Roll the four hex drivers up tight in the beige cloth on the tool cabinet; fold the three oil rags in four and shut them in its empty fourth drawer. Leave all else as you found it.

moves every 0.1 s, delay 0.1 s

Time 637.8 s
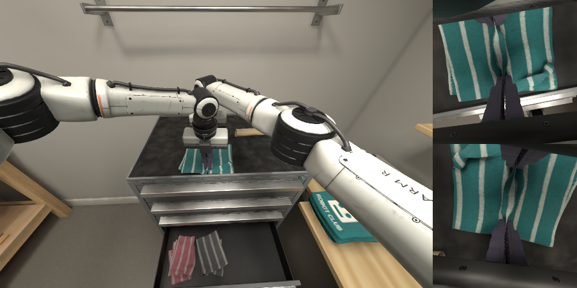C540 R492605368499600510400499501004e537539301 L492605339500599510600500499004e429521294 E497540

L498506500499500501500
L498506500499500501497
R500503501499500500504
hold
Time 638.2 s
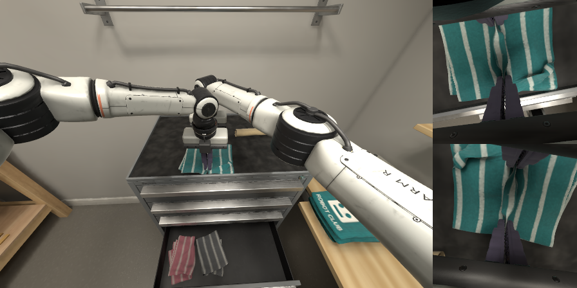C540 R492605368499600510400499501004e536539300 L492605339500600510600500499003e429522295 E497540

R501503501500500499500 L498505500500500501504
hold
hold
L498505500499500500500
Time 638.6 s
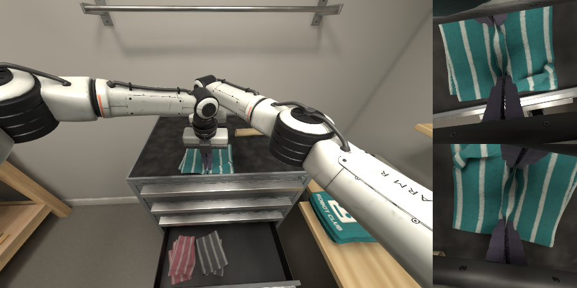C540 R492605368500600510400500501004e536539300 L492605339500599510600500499004e429521294 E497540

hold
hold
R501502501 L499504500
R501499501 L499501500500500501500
R501494501 L499496500
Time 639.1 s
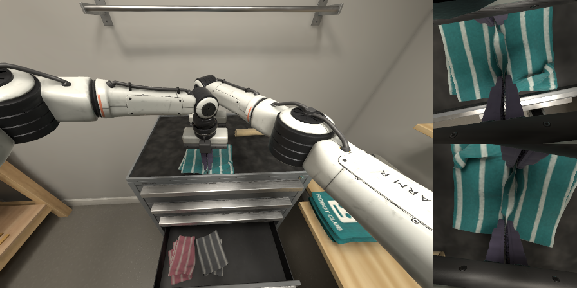C540 R492605368500600509400500501004e536538300 L492605339500600510600500499004e429521294 E497540

R500489500 L499490499501500500500
R500485500 L500486499
R500485499 L500485498501500500500
R500486499 L500485498501500500500
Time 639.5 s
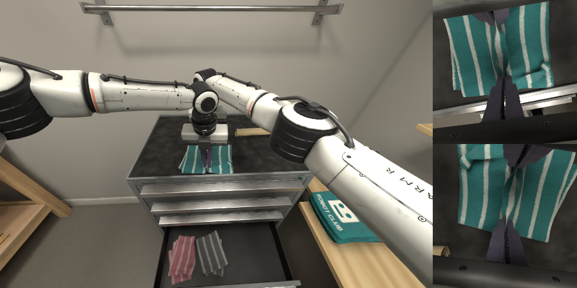C540 R492600367500600509400500501004e536536300 L492600339500599511600500499004e429520294 E497540

R501485499 L500485498501500500500
R501483498500501500500e503489500 L501484498
R501483498e503487499 L501483497500501500500
R501481497500501500500 L501482496
